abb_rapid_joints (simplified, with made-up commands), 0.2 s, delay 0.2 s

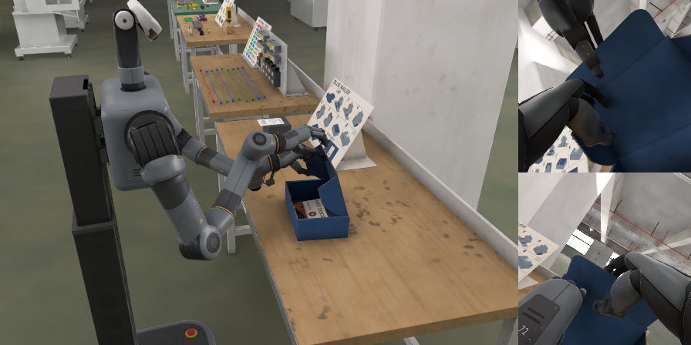R joints 13 13 -41 114 -41 -53 59, 586 -6 264, 71 14 -69, 69 1 72, 47, tips 16 16 124, 27 81 125, 6 78 124, -15 78 121. L joints 20 30 -52 93 -73 -49 108, 620 36 177, 86 -8 -50, -50 3 -87, 31, tips 17 -12 124, 26 -75 125, 6 -44 75, -13 -40 67. Torso joints 693. Base. Camera 18 -1294 907, 25 85 -46, 96 -29 -1
T_ROB_R: MoveAbsJ [12.6,12.7,-41.2,114.1,-41.4,-52.8,59.0], v10, fine, tool0;
T_ROB_R: g_MoveTo 47.2;
T_ROB_R: Set_thumb [16.3,16.0,123.5];
T_ROB_R: Set_index [26.7,81.3,124.7];
T_ROB_R: Set_middle [5.6,78.1,124.3];
T_ROB_R: Set_ring [-15.4,78.4,121.2];
T_ROB_L: MoveAbsJ [19.7,30.0,-52.3,93.4,-72.8,-49.3,108.2], v10, fine, tool0;
T_ROB_L: g_MoveTo 30.6;
T_ROB_L: Set_thumb [16.9,-12.2,123.8];
T_ROB_L: Set_index [26.1,-75.1,124.6];
T_ROB_L: Set_middle [5.6,-43.7,74.6];
T_ROB_L: Set_ring [-13.1,-40.1,66.9];
Set_torso [692.9];
Set_base [0.0,0.0,0.0];

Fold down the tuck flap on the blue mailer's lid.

T_ROB_R: MoveAbsJ [10.1,13.1,-42.3,114.5,-43.9,-51.8,60.5], v50, fine, tool0;
T_ROB_R: g_MoveTo 32.9;
T_ROB_R: Set_thumb [16.4,15.9,123.5];
T_ROB_R: Set_index [25.8,73.6,124.4];
T_ROB_R: Set_middle [5.6,78.0,124.2];
T_ROB_R: Set_ring [-15.7,78.2,121.1];
T_ROB_L: MoveAbsJ [19.8,30.1,-52.1,93.3,-72.6,-49.0,108.3], v20, fine, tool0;
T_ROB_L: g_MoveTo 35.0;
T_ROB_L: Set_thumb [16.9,-12.1,123.8];
T_ROB_L: Set_index [27.1,-84.4,124.9];
T_ROB_L: Set_middle [5.6,-43.7,74.5];
T_ROB_L: Set_ring [-13.1,-40.1,67.2];
Set_base [0.1,0.0,0.0];
